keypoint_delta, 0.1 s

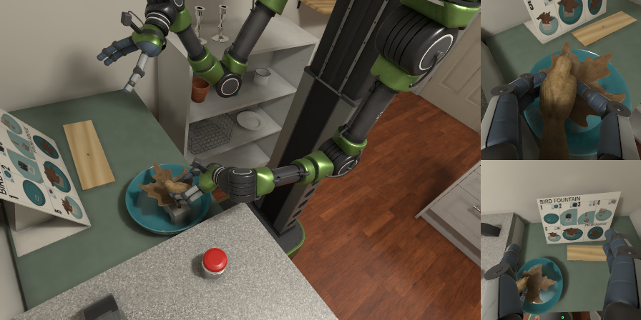R -237 432 661, -61 65 -45, -60 -1 80, 126, tips 0 -75 146, 12 74 147, -12 74 147. L -53 724 539, -78 62 1, 7 7 99, 41, tips 0 29 144, 12 -29 146, -12 -30 147. Base. Camera 1650, 14 72 69, 98 -19 0

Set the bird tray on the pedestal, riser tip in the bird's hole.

R500500500t500500500i500500500m500501500 L501507501499498484501500514t500471490i500525491m500527491 B500500500
